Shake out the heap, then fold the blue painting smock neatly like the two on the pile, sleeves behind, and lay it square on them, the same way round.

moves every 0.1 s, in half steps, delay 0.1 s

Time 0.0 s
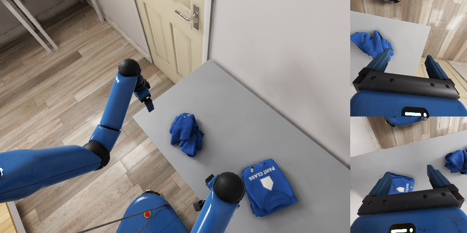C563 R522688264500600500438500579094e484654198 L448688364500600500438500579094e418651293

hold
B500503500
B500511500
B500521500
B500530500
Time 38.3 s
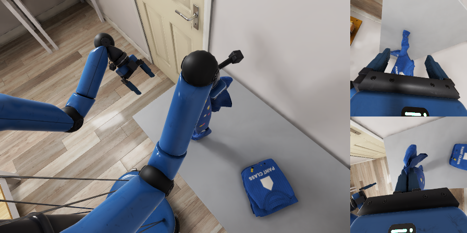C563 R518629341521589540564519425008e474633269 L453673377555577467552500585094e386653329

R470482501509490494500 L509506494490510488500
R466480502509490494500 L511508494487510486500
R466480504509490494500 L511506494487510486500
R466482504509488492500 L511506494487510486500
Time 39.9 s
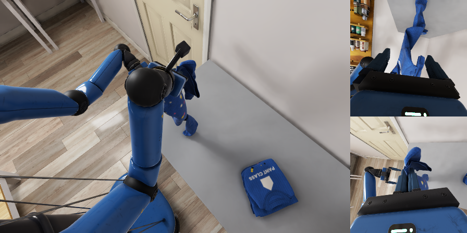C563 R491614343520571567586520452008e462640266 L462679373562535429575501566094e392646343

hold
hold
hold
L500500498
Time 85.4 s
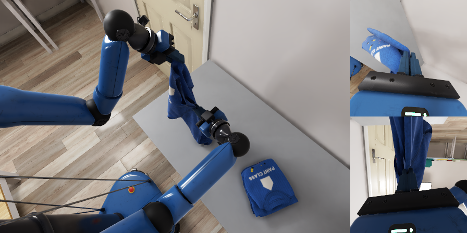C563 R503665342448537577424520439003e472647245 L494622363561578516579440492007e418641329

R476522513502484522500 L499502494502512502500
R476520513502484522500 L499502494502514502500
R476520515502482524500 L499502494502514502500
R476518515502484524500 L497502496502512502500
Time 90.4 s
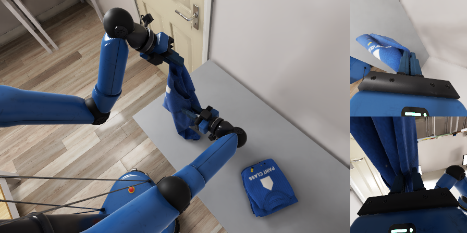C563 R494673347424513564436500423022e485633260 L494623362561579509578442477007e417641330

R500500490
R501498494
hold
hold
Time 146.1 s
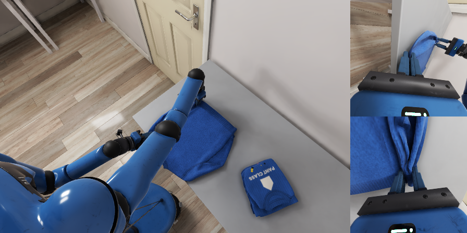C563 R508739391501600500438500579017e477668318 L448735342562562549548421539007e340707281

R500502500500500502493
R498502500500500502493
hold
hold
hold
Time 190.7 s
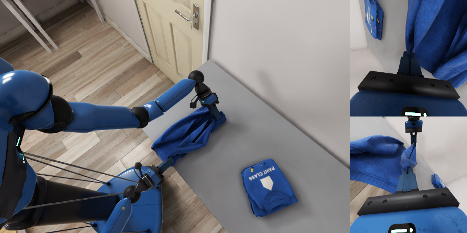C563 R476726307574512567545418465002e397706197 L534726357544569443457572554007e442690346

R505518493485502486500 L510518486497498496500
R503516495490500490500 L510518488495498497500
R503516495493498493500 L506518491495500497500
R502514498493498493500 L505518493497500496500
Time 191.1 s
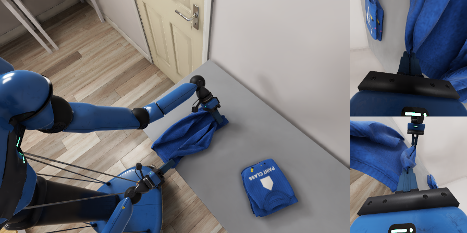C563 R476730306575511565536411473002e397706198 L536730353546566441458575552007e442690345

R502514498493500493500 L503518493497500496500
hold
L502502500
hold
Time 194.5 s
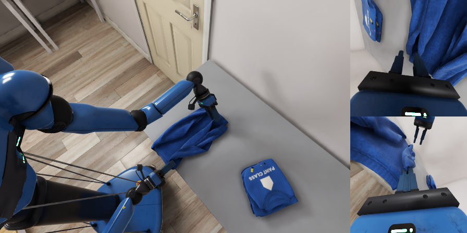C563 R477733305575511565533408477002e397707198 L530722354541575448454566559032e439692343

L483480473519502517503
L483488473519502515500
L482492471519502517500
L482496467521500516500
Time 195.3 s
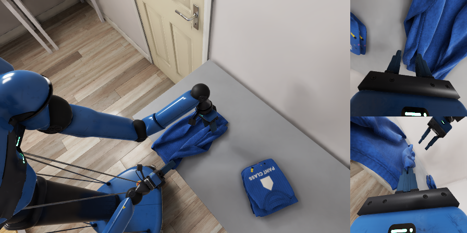C563 R477733305575511565533408477002e397707198 L522718340519595476441531575042e441694332

L491504471512500510500
L496502489505502503500
hold
L500500502500500500500
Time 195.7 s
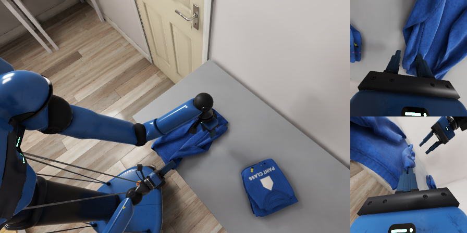C563 R477733305575511565533408477002e397707198 L520719335513598483440521577042e442695327

hold
L501502496502500500503
L499516484512500498500
L497530472524498498500
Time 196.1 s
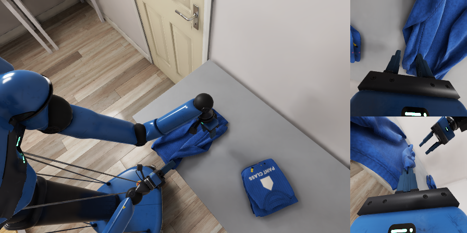C563 R477733305575511565533408477002e397707198 L521720335514598485440520577044e442695327

L497536472528496497500
L500534480528496497500
L500530490516498501500
L501528494505500505500
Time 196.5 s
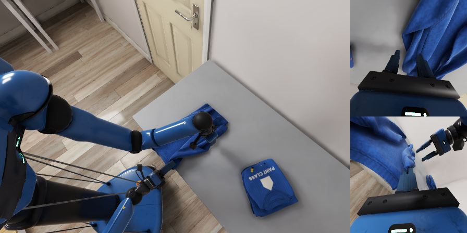C563 R477733305575511565533408477002e397707198 L520728330515599505438506579045e437698320

L499528496499500506500
L499526496499500506500
L498522498499500506500
L498520498499500506500
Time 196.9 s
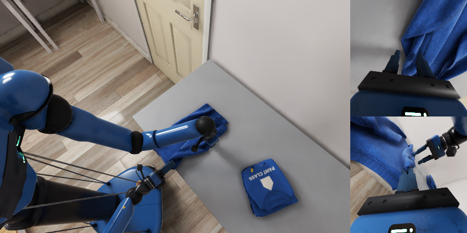C563 R477733305575511565533408477002e397707198 L520734329511599505438503579045e437698320

L500520498499500506500
L500516498499500506500
L500508500499500504500
hold
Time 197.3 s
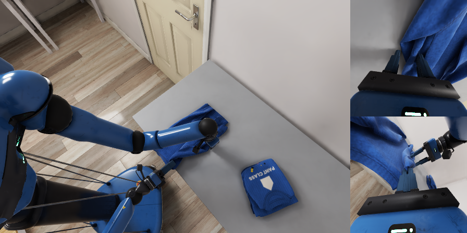C563 R477733305575511565533408477002e397707198 L520738329506600504438500578045e439697320

L498500500
hold
hold
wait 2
L500504500
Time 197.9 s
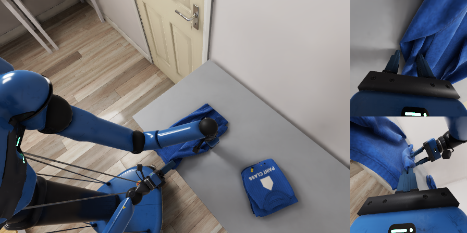C563 R477733305575511565533408477002e397707198 L520738329506600504438500578045e439697320

L500508500
hold
hold
L500504498500502500497
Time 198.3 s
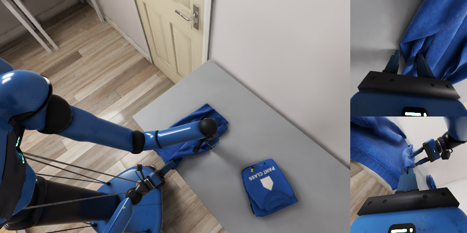C563 R477733305575511565533408477002e397706198 L520738329505600504438500578045e439697320

L500504500500502500509
R500500500 L500504500500500500500
hold
hold
hold
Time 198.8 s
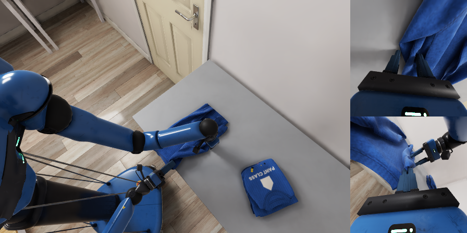C563 R477733305575511565533408477002e397706198 L520739329505600505438499579044e439697320

hold
L500502500498500500490
L500502498498500500490
L500504498500500500490
R500500500
hold
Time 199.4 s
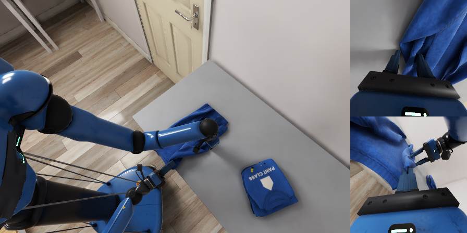C563 R477733305575511565533408477002e397707198 L520739329505600505439499579044e439697319

hold
L500500500500500498490
L500500500500500498490
L502500500500500500504
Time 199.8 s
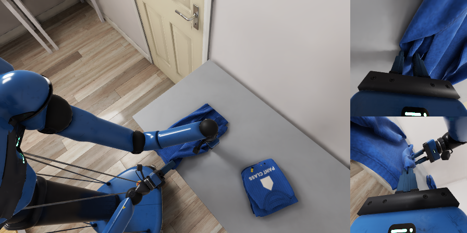C563 R477733305575511565533408477002e397707198 L520739328505600505439499579024e439697319

hold
hold
L500500500500500500490
L500500500500500500490
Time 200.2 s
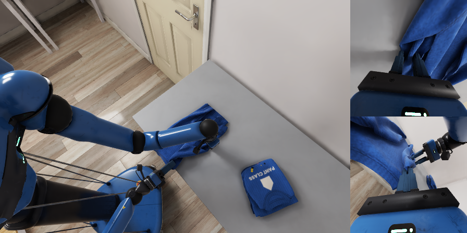C563 R477733305575511565533408477002e397707198 L520739328505600505439499579028e439697319

L500500500500500500490
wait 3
L500500500500500500491
L500500498500500500491
L500500498500500500491
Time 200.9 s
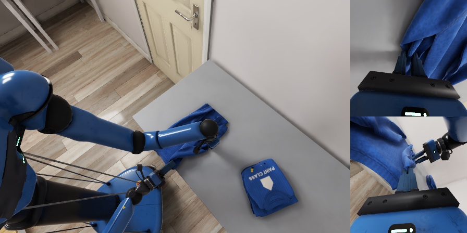C563 R477733305575511565533408477002e397706198 L520739328505600505439499579018e439697319

hold
hold
L500500500500500500503
L500500500500500500495
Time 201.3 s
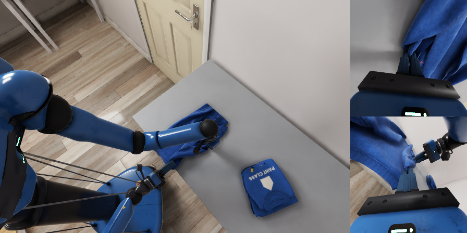C563 R477733305575511565533408477002e397706198 L520739328505600505439499579009e439697319

L500500500500500500494
L500500500500500500494
L500500500500500500494
hold
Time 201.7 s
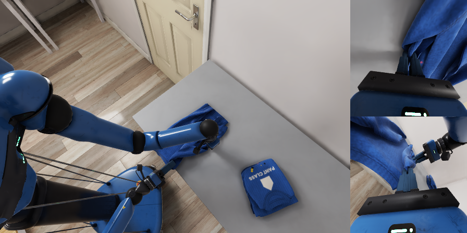C563 R477733305575511565533408477002e397707198 L520739328505600505439499579005e439697319

hold
hold
L500500500500500500490
hold
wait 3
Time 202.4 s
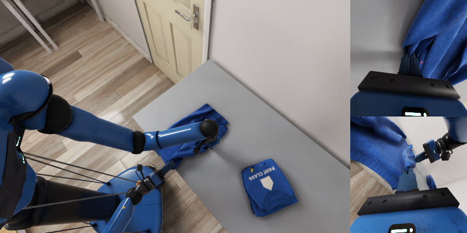C563 R477733305575511565533408477002e397707198 L520739328505600505439499579004e439697319

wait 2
L503484493502500491500
L507468484505500485500
L505462485507500482500
L504462487507500482500
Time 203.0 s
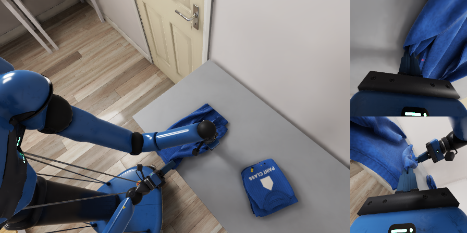C563 R477733305575511565533408477002e397707198 L521734326512599507439502579004e438698318

L501464492507500482500
L501466494507500482500
L497466496503500483500
L494466499496500480500
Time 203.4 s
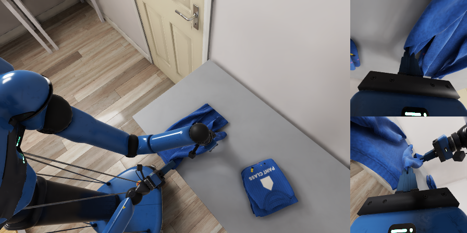C563 R477733305575511565533408477002e397707198 L521727324526596512439506579004e433700317

L489468504494502479500
L487468508496502480500
L484468513494502481500
L482472515494502481500
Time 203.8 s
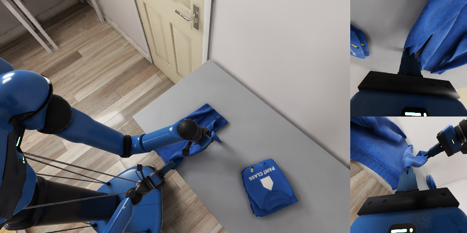C563 R477733305575511565533408477002e397707198 L519719325540591509442518579004e426703317

L488482510498502488500
L496494503499500496500
hold
hold
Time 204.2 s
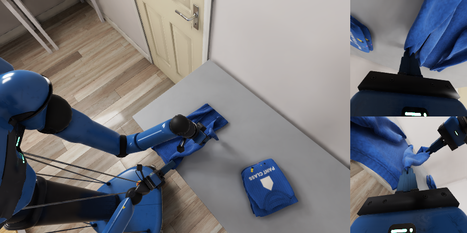C563 R477733305575511565533408477002e397706198 L517716327547588506444524579004e420704318

hold
hold
hold
L500498500
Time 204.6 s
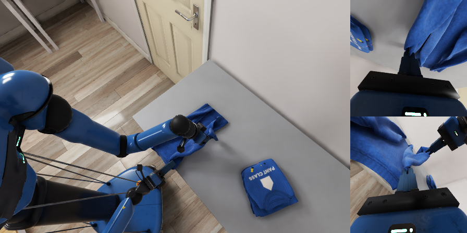C563 R477733305575511565533408477002e397707198 L517716327547588506444524579004e420704318

hold
hold
hold
hold
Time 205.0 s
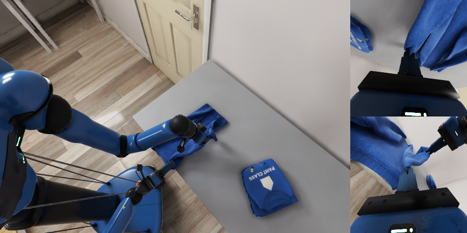C563 R477733305575511565533408477002e397707198 L517716327547588506444524579004e421704318

hold
hold
hold
hold
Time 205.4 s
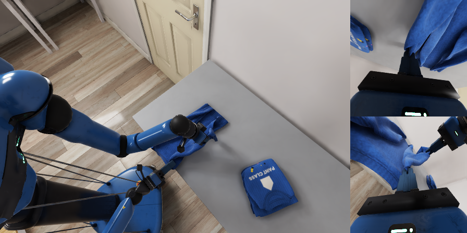C563 R477733305575511565533408477002e397706198 L517716327547588506444524579004e421704318

hold
hold
hold
hold
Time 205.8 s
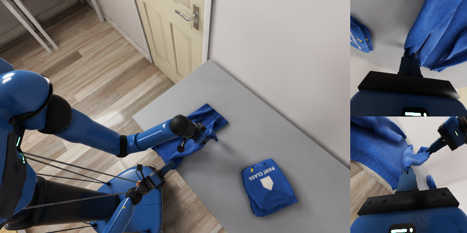C563 R477733305575511565533408477002e397707198 L517716327547588506444524579004e421704318

hold
hold
hold
hold
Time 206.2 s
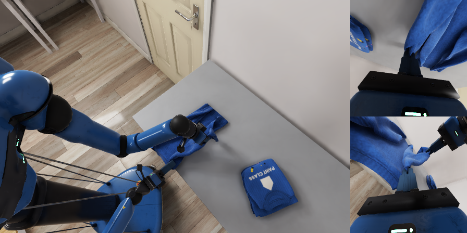C563 R477733305575511565533408477002e397707198 L517716327547588506444524579004e421704318

hold
hold
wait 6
L488494514495496497500
L477490531489494496500
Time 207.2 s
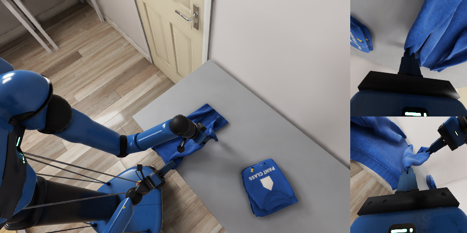C563 R477733305575511565533408477002e397707198 L517716327547588506444524579004e421704318

L474490535487492496500
L476492535487492496500
L476496533487492496500
L477498533487490496500
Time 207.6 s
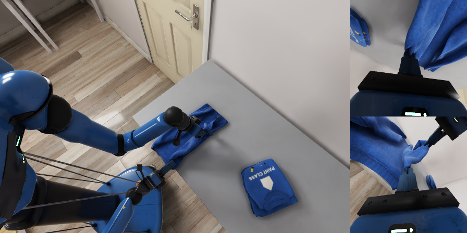C563 R477733305575511565533408477002e397706198 L512714334549587501441532574004e416705320

L480502534487490498500
L480506534487492498500
L480510536486492499500
L482512536486492499500
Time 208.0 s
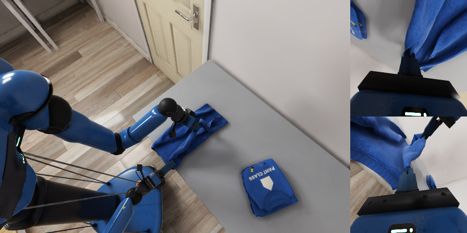C563 R477733305575511565533408477002e397706198 L507715342551586496437541566004e413706322

L487516527486492499500
L491520518487492498500
L495526507490494500500
L496530501492498501500
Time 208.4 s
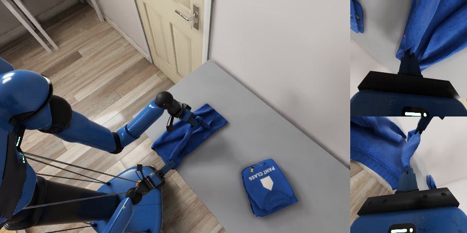C563 R477733305575511565533408477002e397706198 L504718348552585489434548557004e410706323

L498536498494502501500
L498540498494502501500
L498526498
hold
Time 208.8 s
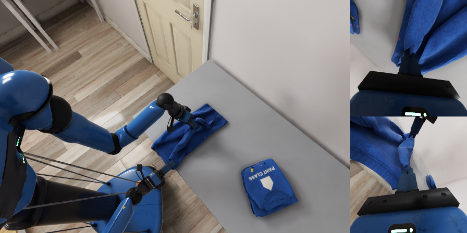C563 R477733305575511565533408477002e397707198 L504726348551585485433550555004e408706322

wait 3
L500500500
hold
L500498500
L502478500507498495500
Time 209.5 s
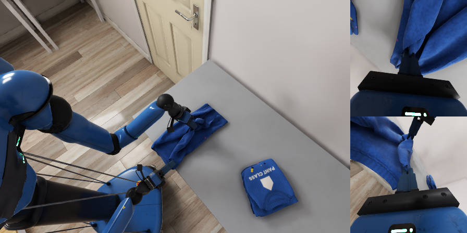C563 R477733305575511565533408477002e397707198 L503727348551585485433550554004e408706322

L504456499518494487500
L504454497521492484500
L504464497521492484500
L504478499521492484500
